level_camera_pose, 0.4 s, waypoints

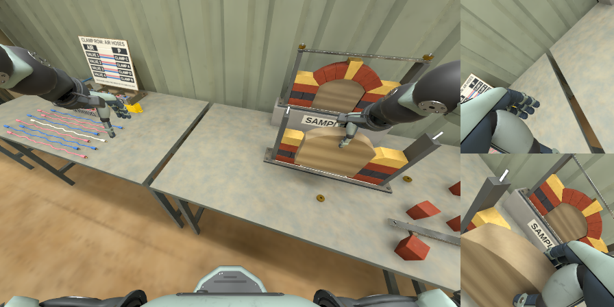R 343 325 353, 0 100 0, 31 0 95, 38, tips 13 13 105, 18 64 105, 3 64 106, -10 64 102. L -321 273 360, -1 100 0, -1 0 -100, 74, tips 13 4 105, 18 -83 106, 3 -83 106, -10 -83 102. Base. Head 0 48. Camera 605, 0 74 67, 100 0 0
R586581338500600500531500595038t500500500i500500500m500500500r500500500 L420568340499600500499500400074t500500500i500500500m500500500r500500500 B500500500 E500500

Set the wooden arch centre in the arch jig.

R604576351500600500530500595023t500526493i499485497m500491498r501497500 L420568340499600499499499400074t500501500i500499500
